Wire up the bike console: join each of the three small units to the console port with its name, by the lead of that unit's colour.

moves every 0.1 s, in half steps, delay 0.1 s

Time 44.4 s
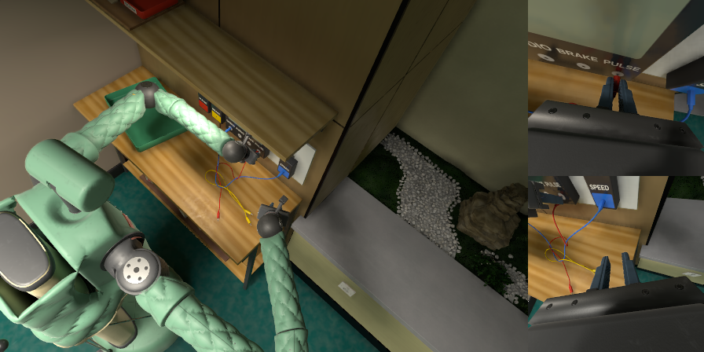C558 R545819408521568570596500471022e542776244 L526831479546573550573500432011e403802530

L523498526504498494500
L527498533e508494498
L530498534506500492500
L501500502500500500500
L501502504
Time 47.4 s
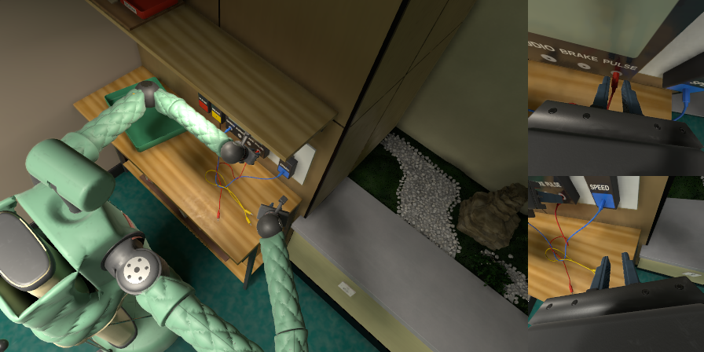C558 R545819408521568570596500471022e542776243 L524827476549571551572500430022e402800530

L483486455499528498500e489492506
L488502451501536497500
L490510451501538497500
L492512448499538498500
L492512448499538498500
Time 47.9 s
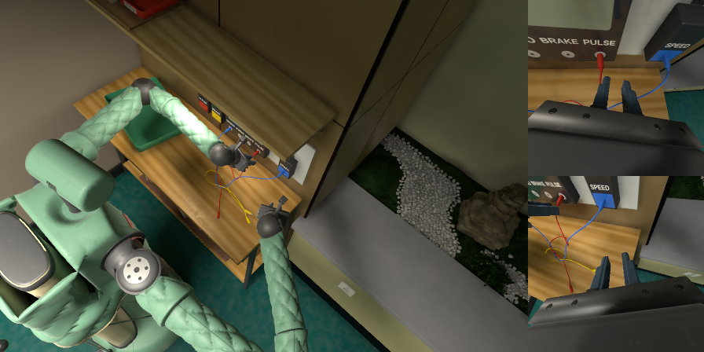C558 R545819408521568570596500471022e542776243 L522827465562570536550500413022e399799532

L490510449499540498500
L489510447501540497500e483506506
L487512445501540496500e483502506
L488514449499540496500e482508504
L488518449499540498500e484512503
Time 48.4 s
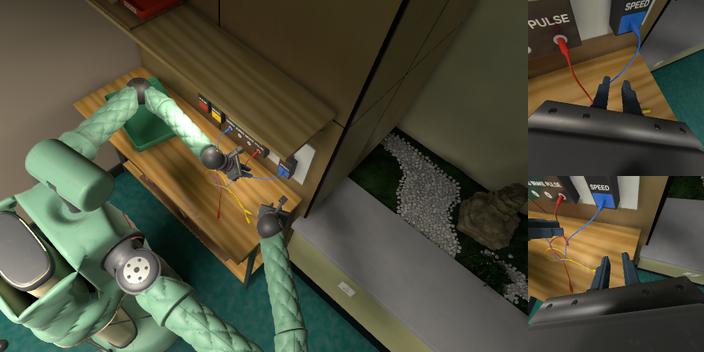C558 R545819408521568570596500471022e542776243 L520831450572568512516500401022e393801534

L488520449499538498500e487508504
L488522449499540498500
L487520452497540497500
L487520452497540497500
L484522450499540498500
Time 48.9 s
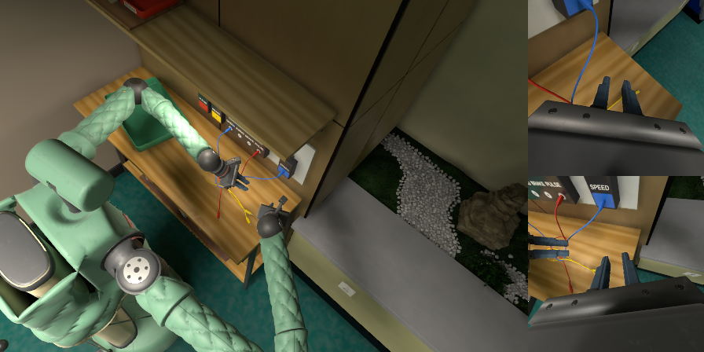C558 R545819408521568570596500471022e542776243 L517838436572567481476499403022e388803535

L484522450499540498500e504488501
L484522450499540498500e509480501
L486526456499536498500e513480500
L488538462497534499500e514488498
L489556472497530499500e511502496
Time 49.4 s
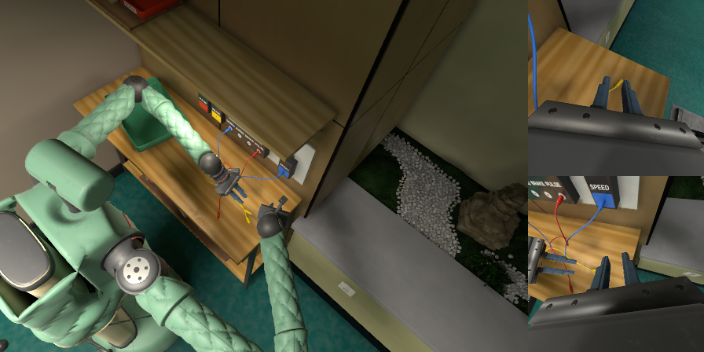C558 R545819408521568570596500471022e542776243 L514844424564565460447500415022e389800536

L491574484499524498500e509514495
L491574492499518498500e508520493
L495558497499512498500e507514496
L496536499500506500500
L497512499500502500500
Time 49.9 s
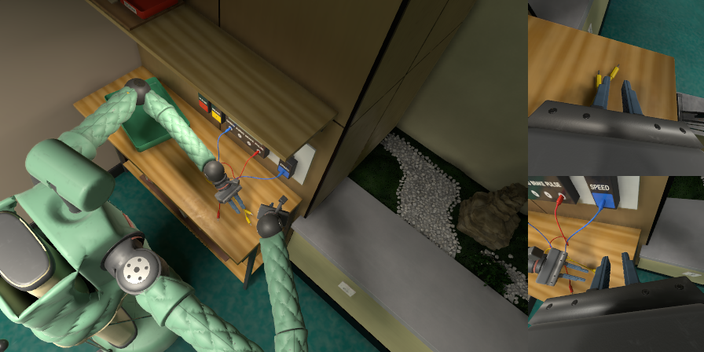C558 R545819408521568570596500471022e542777243 L512862422556564448433500426022e391804534

hold
hold
hold
L506502494500506500500
L517508486500514500500
L528516476500522500500
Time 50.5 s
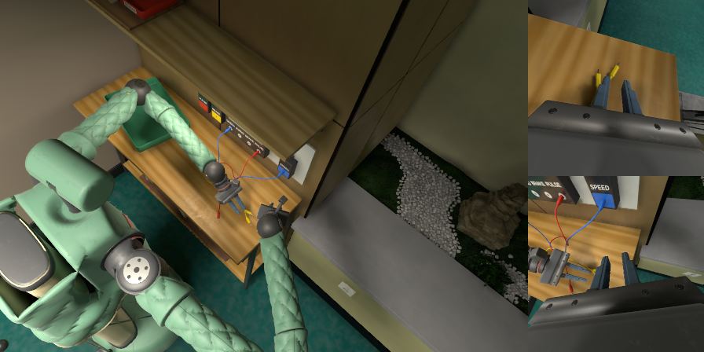C558 R545819408521568570596500471022e542777243 L513864420554564446430499429022e394801534

L533524471500526500500
L527526474502520499500
L517526480502510499500
L506518487500504500500
L502510493
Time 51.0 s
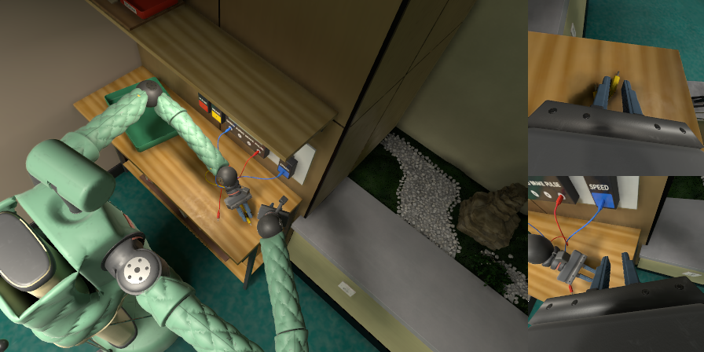C558 R545819408521568570596500471022e542777244 L520870415545565439420500440022e404800529

L499504498
hold
hold
hold
L497498497500500500478
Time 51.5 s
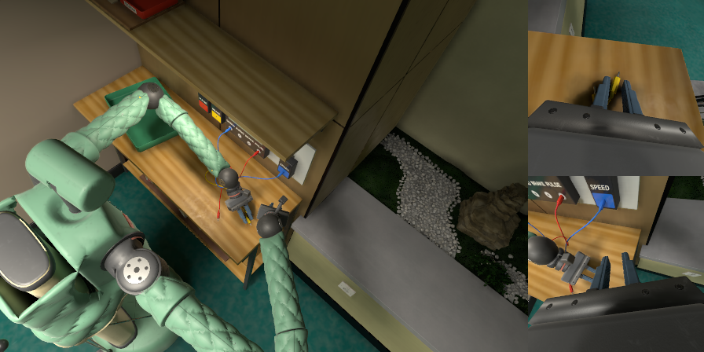C558 R545819408521568570596500471022e542777243 L521872414545564438419500441022e405802529

hold
hold
hold
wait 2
L497482499500498500500e508490498
L497462499500496500500e503478503
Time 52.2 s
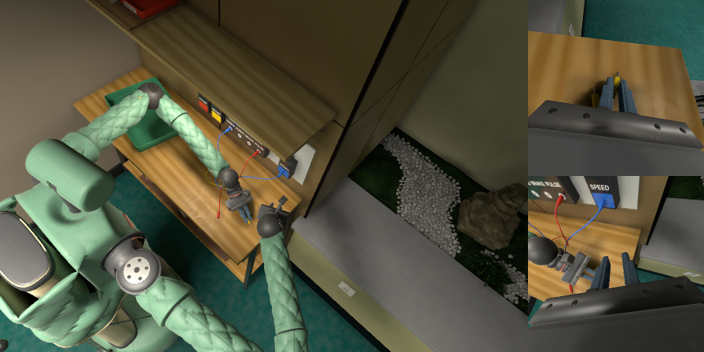C558 R545819408521568570596500471022e542777243 L521872414545565438419499441011e405802529

L497430499500492500500e502462506
R496496499 L496406499500488500500e499450509
L495388497499488498500e497442509
L494386496500488500500e498444507
L495384497500488500500e499440504
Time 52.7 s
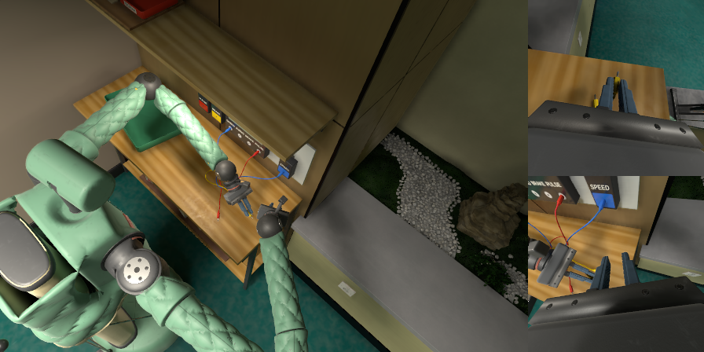C558 R545819408521568570596500471022e542776243 L521847413551565443426499433011e404787531

L495390504500486500500e494444506
L486410521500480500500e480458509
L477434541500474500500e460476519
L466462565499468498500e441498525
Re504498507 L459480582499464498500e425516528
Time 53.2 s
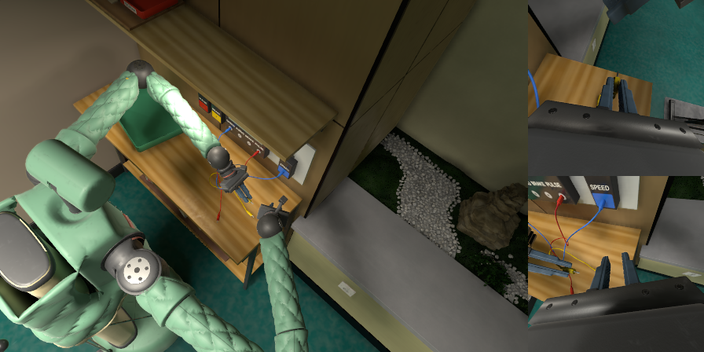C558 R545819408521568570596500471022e542776244 L518827419560565453438499421011e398777534

L457490589500462500500e422526525
L457492589500460500500e426524519
L455492590500460500500e424520518
L457490587502462499500e429520514
L457492589503460501500e431518514
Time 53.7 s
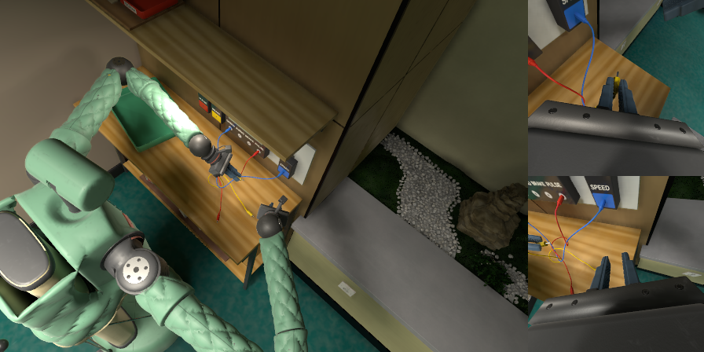C558 R545819408521568570596500471022e542777243 L506824446574564479473499404011e372782542

L454492592501460502500e433512509
L454492592500460500500e432508509
L452494591500460500500e435510506
L452496591500460500500e440510503
L453498589502462499500e446508501
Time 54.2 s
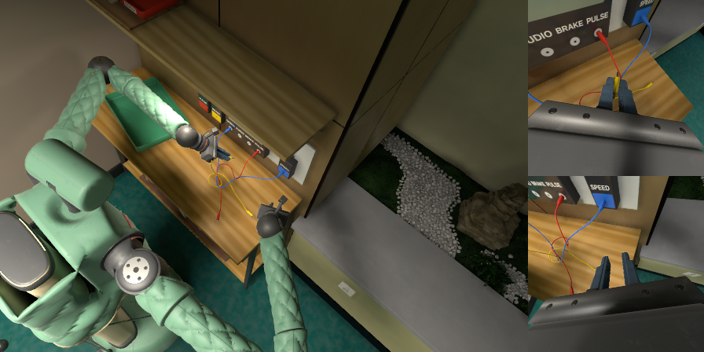C558 R545819408521568570596500471022e542777243 L495823468576565504506499400011e356784544

L452500591502460499500e446506501
L450500594501460502500e448504500
L450500592501460502500e453506498
L449500590500460500500e453504498
L449500590500460500500e457502497
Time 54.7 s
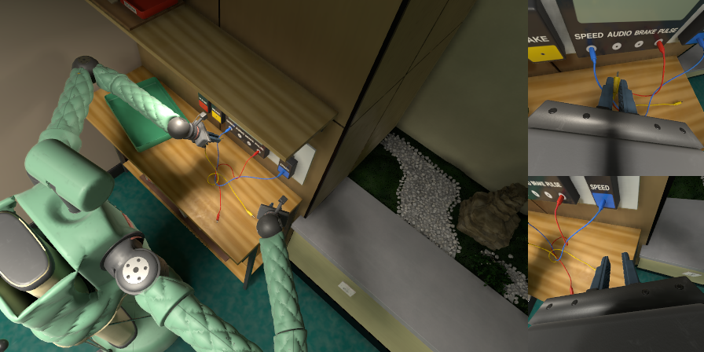C558 R545819408521568570596500471022e542777243 L483824493569565531541500409011e340785544

L447502591500460500500e459502496
L452502587502462499500
L459508581503464501500
L475516567501474502500
L491524551500484500500
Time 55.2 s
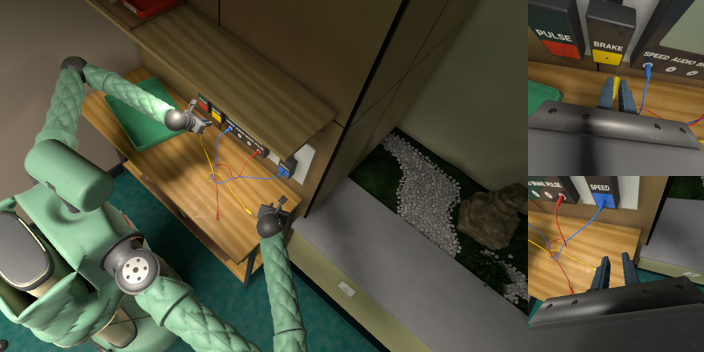C558 R545819408521568570596500471022e542777243 L471825516555565553570500428011e329786543

L503524535
L506518517e510508499
L504508505e513498500
Le511496501
L497498499500500500500
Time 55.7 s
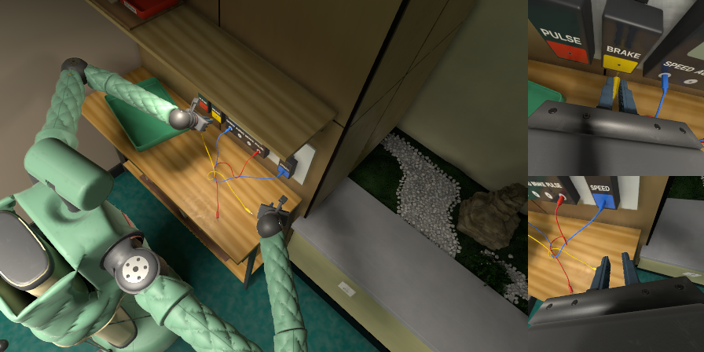C558 R545819408521568570596500471022e542776243 L472831522552565556573500432011e329788543

hold
hold
L499500503
L502500508
L508498512
